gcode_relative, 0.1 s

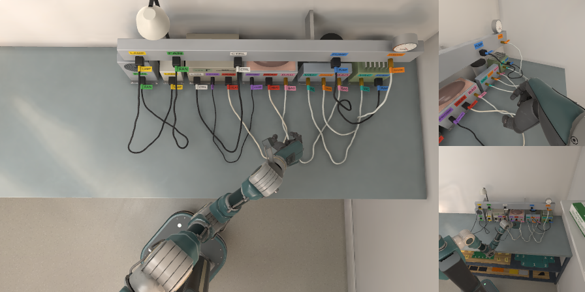R 38 -665 1046, 47 -41 -79, -65 -76 1, 24, tips 15 20 124, 15 74 125, 6 43 74, -10 40 66, -21 39 60. Base. Camera 85 -388 2125, 8 -10 -99, -76 -65 0

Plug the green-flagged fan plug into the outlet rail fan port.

G91 G1 X-0.4 Y0.4 Z0.5 A0.2 B-0.2 C0.1 S24.0
